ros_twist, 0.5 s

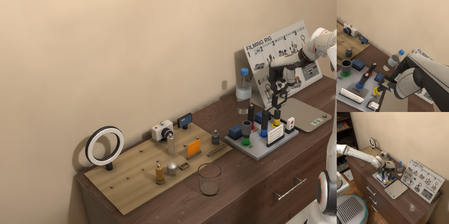R 556 -355 978, 4 1 -100, 100 -2 4, 0, tips 22 51 174, 23 81 176, 10 64 89, -14 60 80, -31 59 72. Base. Camera -320 829 1862, 67 -49 -55, -62 -78 -7

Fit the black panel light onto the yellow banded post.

twist: {linear: {x: 0.000, y: 0.000, z: -0.017}, angular: {x: 0.01, y: -0.01, z: -0.02}}
gripper: {position: 0.000}
thumb: {thumb_x: 0.000, thumb_y: 0.000, thumb_z: 0.000}
index: {index_x: 0.000, index_y: 0.000, index_z: 0.000}
middle: {middle_x: 0.000, middle_y: 0.000, middle_z: 0.000}
ring: {ring_x: 0.000, ring_y: 0.000, ring_z: 0.000}
little: {little_x: 0.000, little_y: 0.000, little_z: 0.000}
cmd_vel: {linear: {x: 0.000, y: 0.000}, angular: {z: 0.000}}
